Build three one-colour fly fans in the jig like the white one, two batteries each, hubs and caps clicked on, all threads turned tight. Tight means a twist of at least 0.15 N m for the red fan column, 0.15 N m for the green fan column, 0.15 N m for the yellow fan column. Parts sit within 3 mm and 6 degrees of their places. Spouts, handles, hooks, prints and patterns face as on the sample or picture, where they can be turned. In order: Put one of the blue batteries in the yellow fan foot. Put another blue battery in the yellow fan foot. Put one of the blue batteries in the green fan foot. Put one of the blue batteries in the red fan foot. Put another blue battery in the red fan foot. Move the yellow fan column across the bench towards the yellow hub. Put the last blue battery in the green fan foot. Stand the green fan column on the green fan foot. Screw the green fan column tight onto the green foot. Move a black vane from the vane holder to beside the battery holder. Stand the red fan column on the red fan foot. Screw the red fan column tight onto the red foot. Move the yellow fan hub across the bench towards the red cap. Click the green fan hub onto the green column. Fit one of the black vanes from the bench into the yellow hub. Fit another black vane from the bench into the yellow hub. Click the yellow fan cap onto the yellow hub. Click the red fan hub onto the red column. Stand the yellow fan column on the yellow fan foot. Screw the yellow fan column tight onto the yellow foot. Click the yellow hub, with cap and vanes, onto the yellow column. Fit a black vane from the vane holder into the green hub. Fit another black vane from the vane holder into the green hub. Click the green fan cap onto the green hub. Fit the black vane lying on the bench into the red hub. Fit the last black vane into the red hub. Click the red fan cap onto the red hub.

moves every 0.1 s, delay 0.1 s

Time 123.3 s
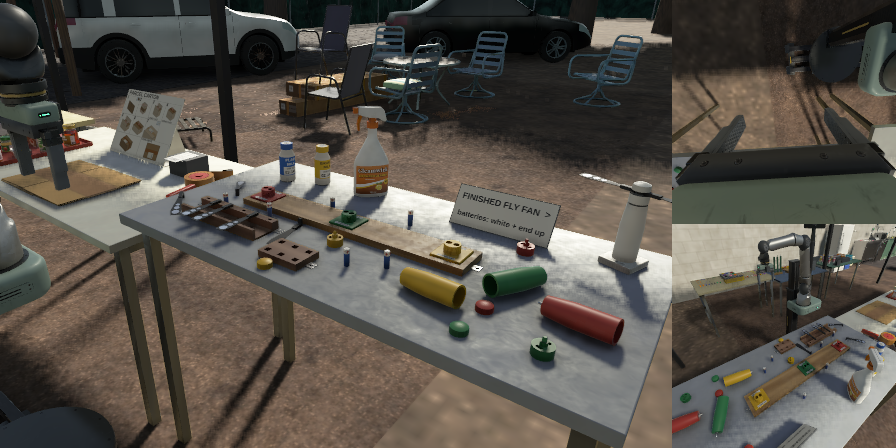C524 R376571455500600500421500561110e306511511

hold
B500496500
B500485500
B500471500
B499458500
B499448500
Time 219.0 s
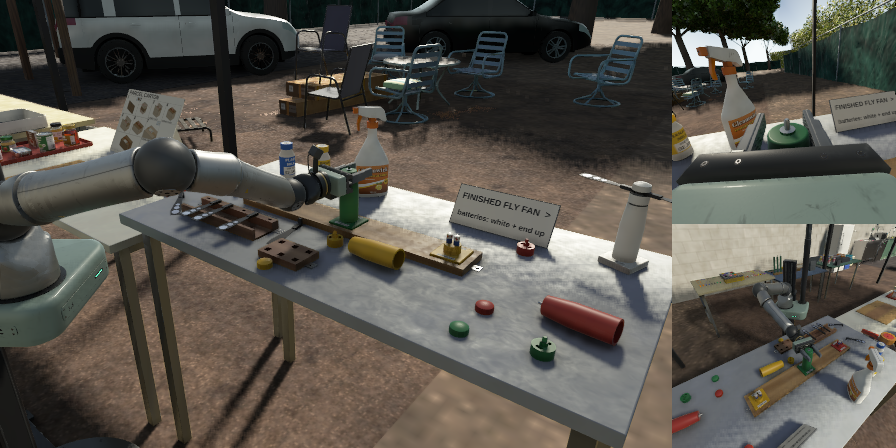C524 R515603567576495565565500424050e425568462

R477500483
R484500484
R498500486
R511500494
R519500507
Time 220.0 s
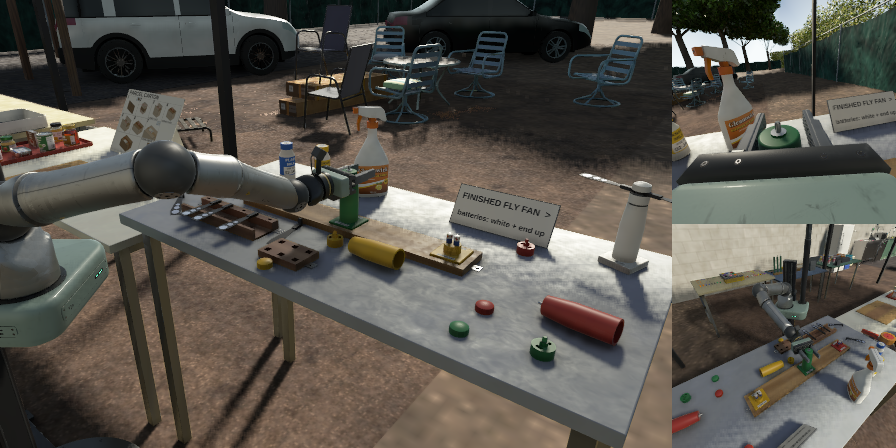C524 R517603567576495565565500424050e425569461

R482500494e494488492
R479500485e492487484
R476500483e491488481
R484500484e492492484
R498500486e495498488
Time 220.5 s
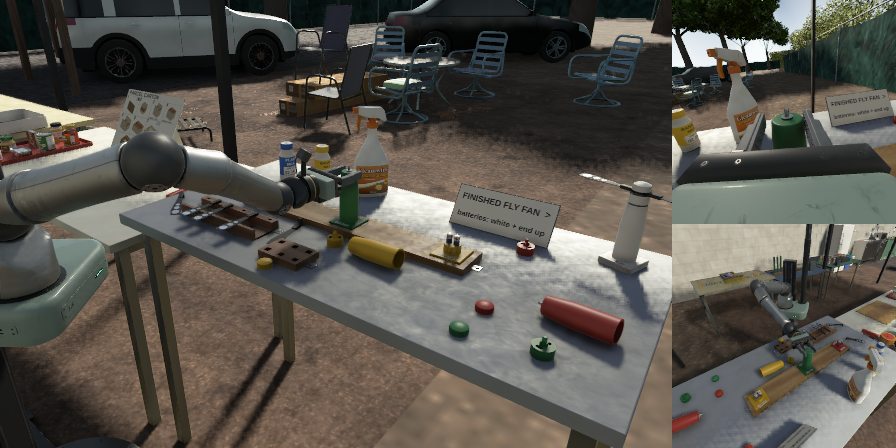C524 R508603561576495565565500424050e422563457

R511500494
R518500506
R522500516
R524500517
R516500516
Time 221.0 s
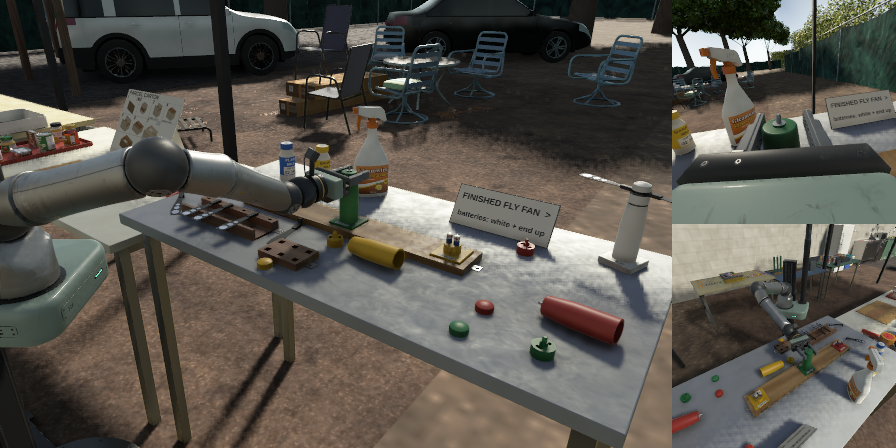C524 R515603564575495566566500425050e423566458

R503499513
R490499506
R482500494
R478500484e492487484
R476500483e490486482
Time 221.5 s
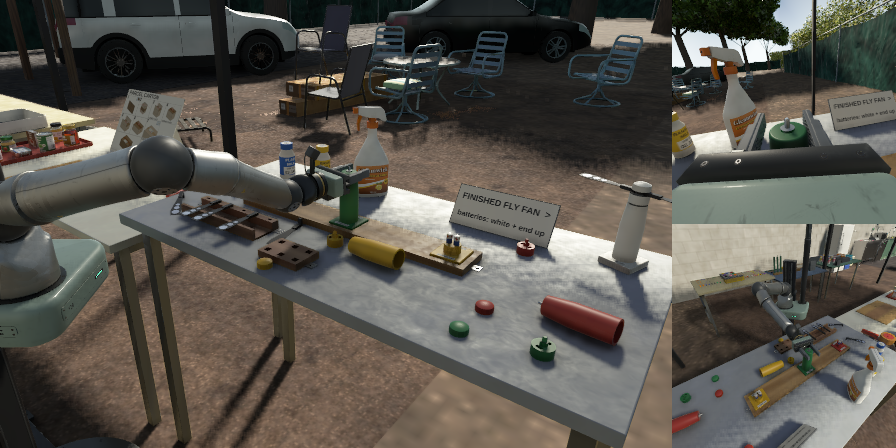C524 R512603565576495565565500424050e424566461

R484500484e492492484
R497501485e496500487
R510500493e501504497
R518500507e506508509
R523500516e509511518
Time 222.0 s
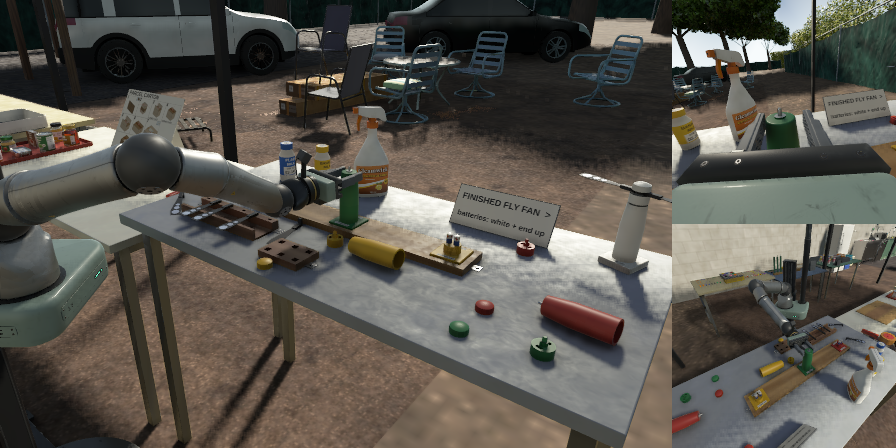C524 R510603560575495566566500425050e421563454

R525501518e510513521
R517501516e507508519
R504501514e504501515
R491500507e499494505
R482499494
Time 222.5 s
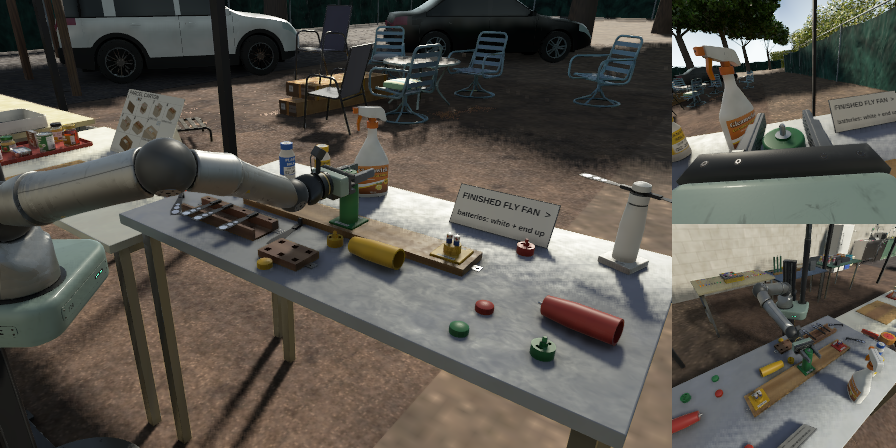C524 R516603568575495565565500424050e425568463

R478500484
R475500482
R482500485
R493501489
R503500497
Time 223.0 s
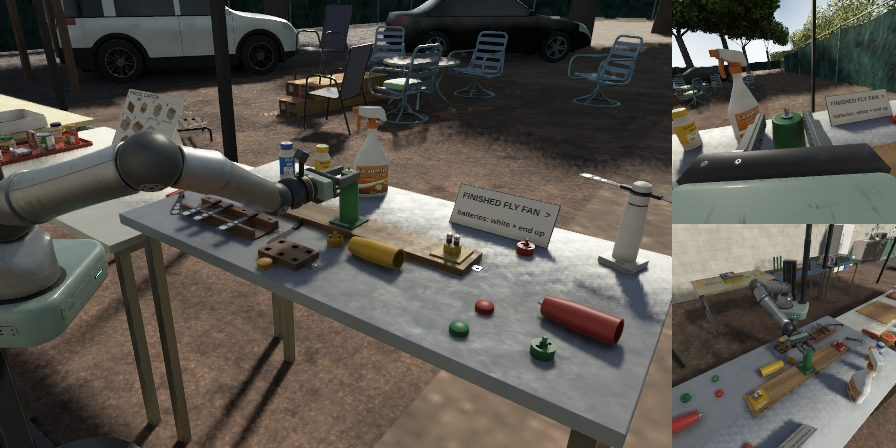C524 R507603561576495565565500424050e421563455

R511500505
R510500508
R505501504
hold
hold
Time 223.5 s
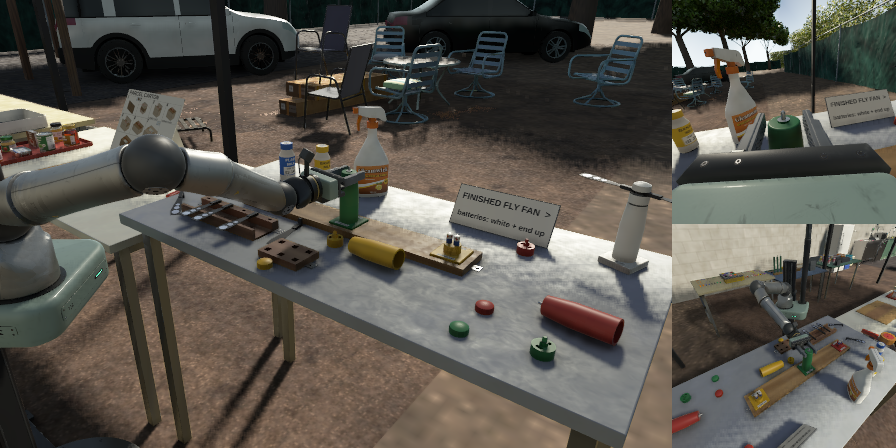C524 R510603562576495565565500424050e422565457

R500500500500500500460
R500499500500500500460
R500500500500500500460
R500500500500500500490
R500499500500502500490
R501499499500506500490
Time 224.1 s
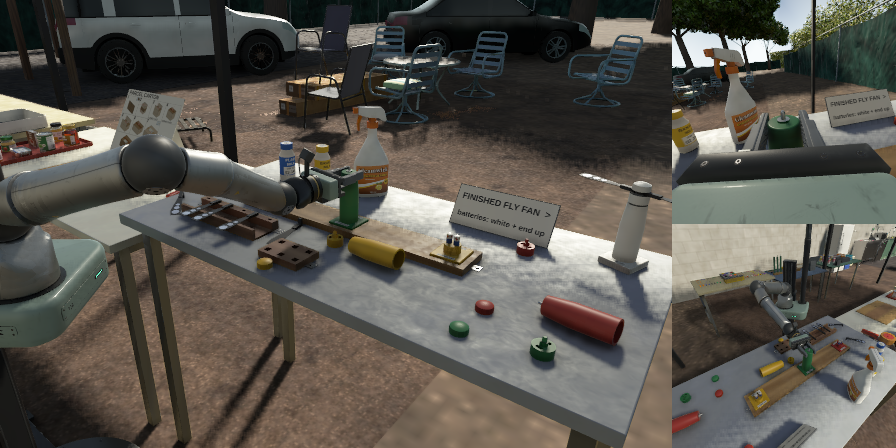C524 R511603562576495565565500424039e422565457

R501500498500510500500
R502500497500515500500
R502500498500514500500
R502500499501510500500
Re500493512
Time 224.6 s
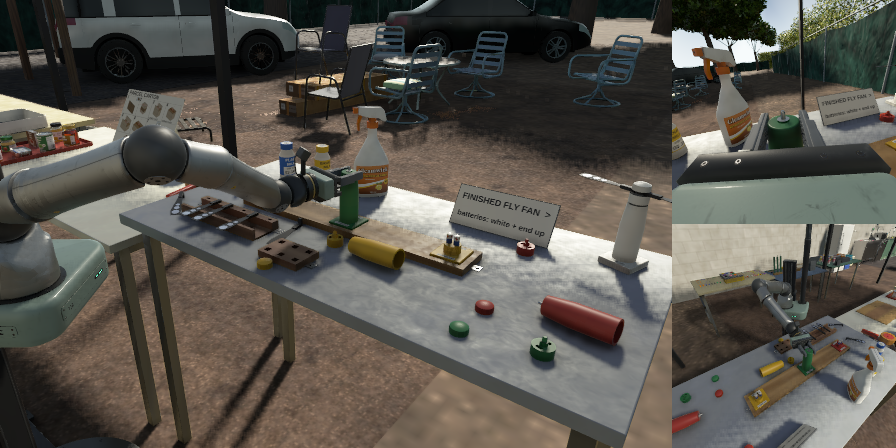C524 R511603562582495558558500418039e422562460

hold
hold
hold
R501500499500505500520
hold
hold
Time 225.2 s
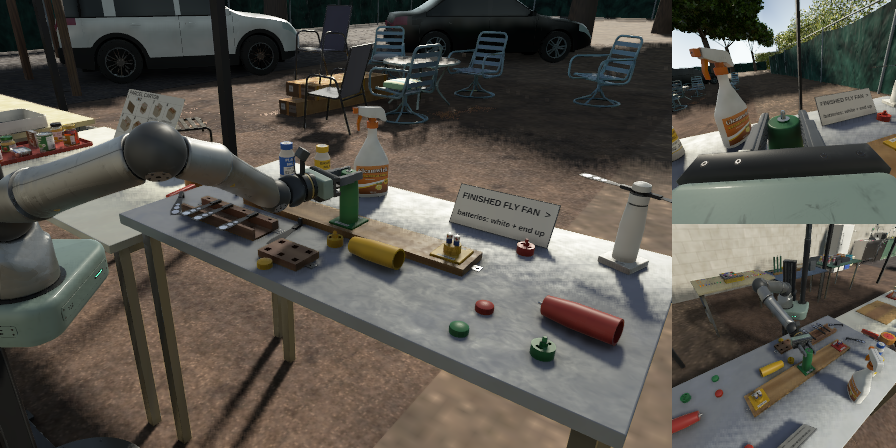C524 R511603562583495556556500417045e422560462

hold
R497495498501501500500
R491487494501499500500
R486479491500498500500
R485473491500497500500
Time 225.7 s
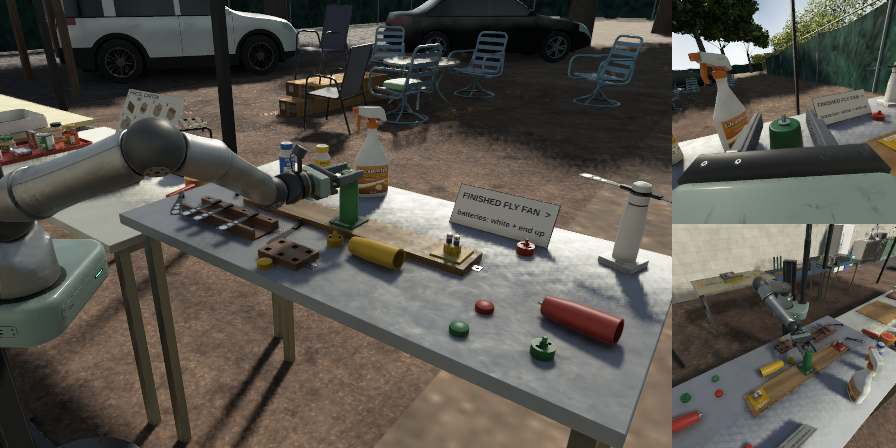C524 R509601560584494554554500416059e421558461

R489468493
R495465496500499500500
R499467500
R500474500e488481503
R500484500e492487503
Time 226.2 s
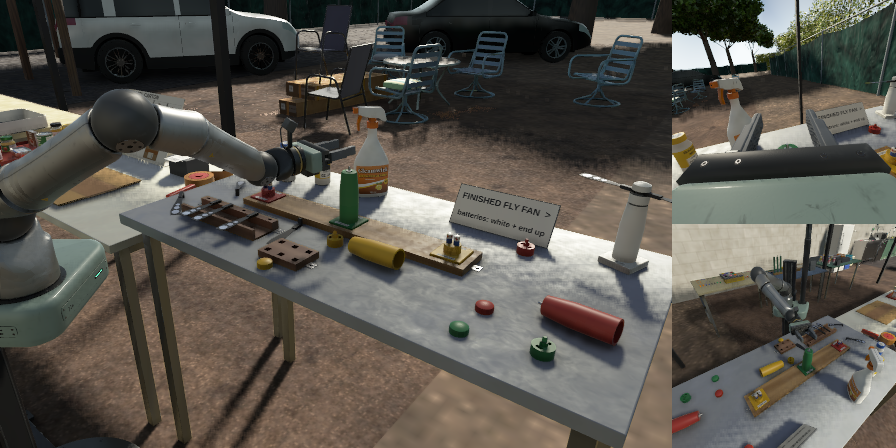C524 R504584558582494556557500418059e413545457

R500493500
hold
hold
hold
B496502500
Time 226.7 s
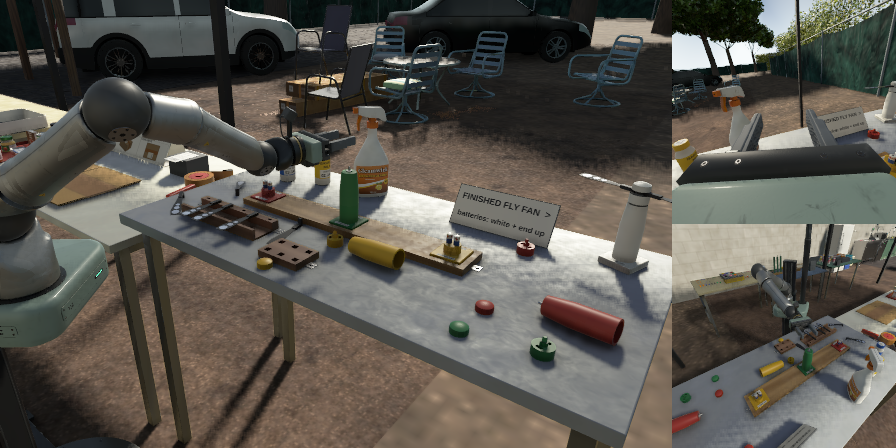C524 R504579557582494556557500418059e411542457

B487510500
B475521500
B465528500
B463529500
B467526500
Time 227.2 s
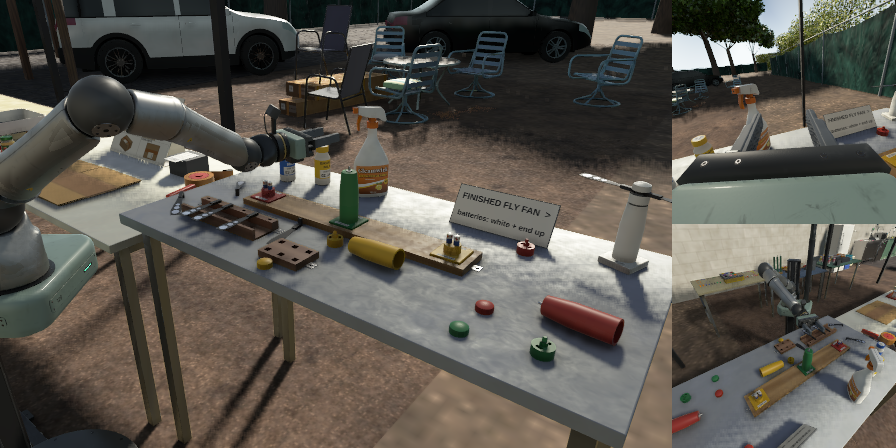C524 R492579567582494556557500418059e401542465

B477518500
B490508500
hold
hold
hold
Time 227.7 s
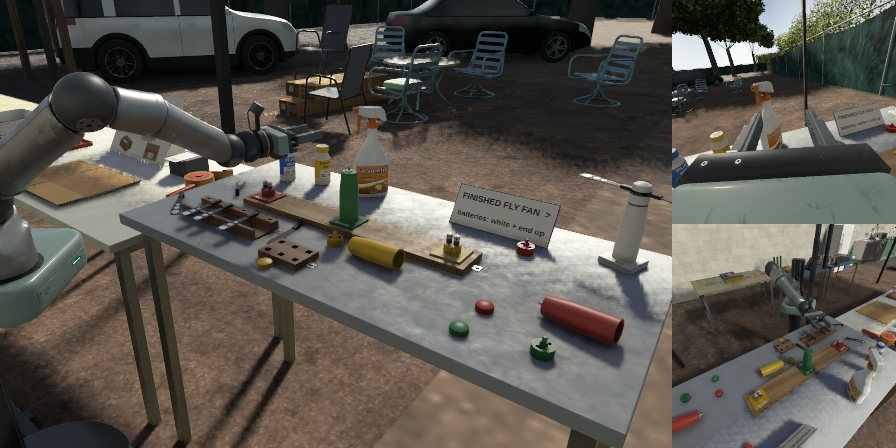C524 R485580573582494556556500417059e391542473

hold
hold
hold
R488510494499498502491
R475520488498496503500
R466526483498495504500
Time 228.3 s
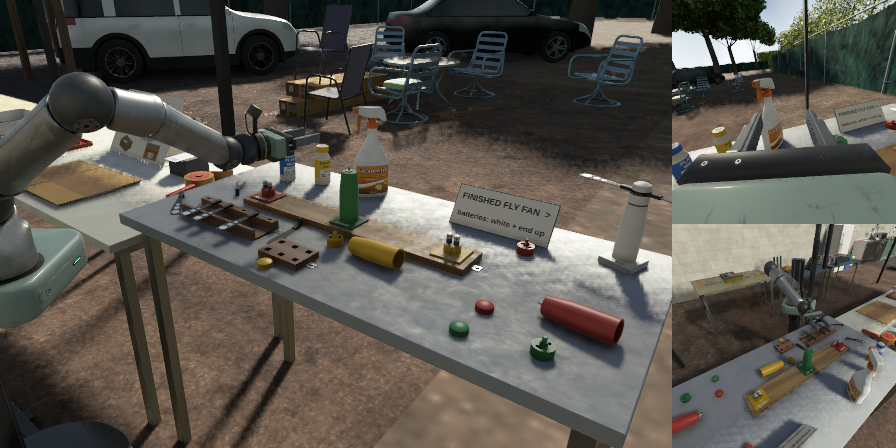C524 R481583571581496558558501419059e390542471

R463530483498494504500
R461531481497494504500e489502474
R460532481497493505500e488502474
R460532481498493505500e489506473
R460532481498493504500e489510472
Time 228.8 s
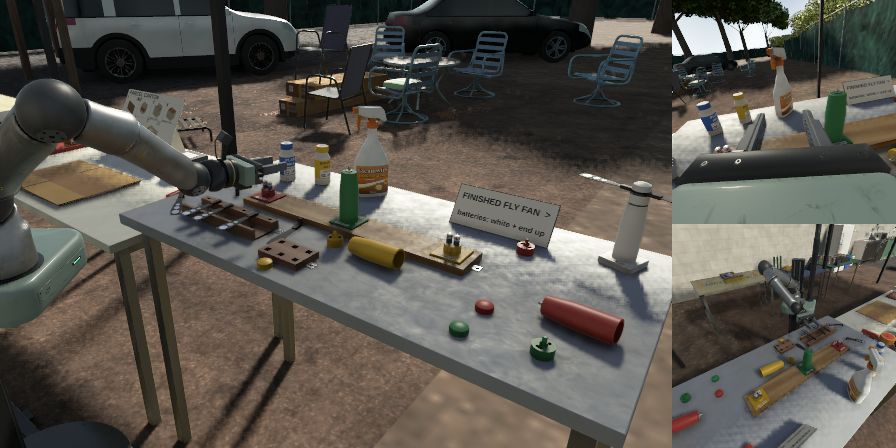C524 R460599561574505567567502426050e384543457

R460532481498493504500e489513472
R460532481498493504500e489515471
R461531481498493504500e489517471
R462530482499493504500e489519473
R469525486499494503500
